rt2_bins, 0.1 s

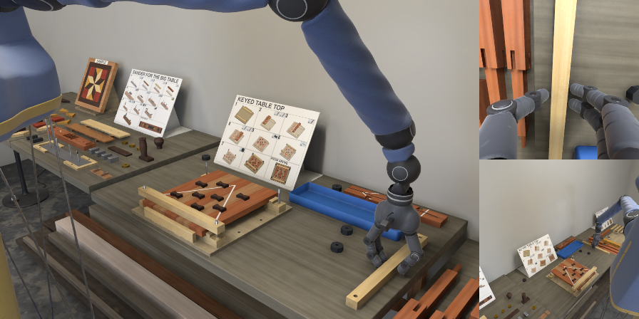R 286 -1030 31, 0 0 -100, 43 90 0, 37, tips 0 -31 177, 15 29 178, -15 29 178. Base. Camera -776 -992 724, 88 31 -37, 32 -95 -2

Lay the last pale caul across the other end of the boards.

0 128 128 127 127 128 128 220 128 133 128 128 122 128 128 122 128 128 128 128
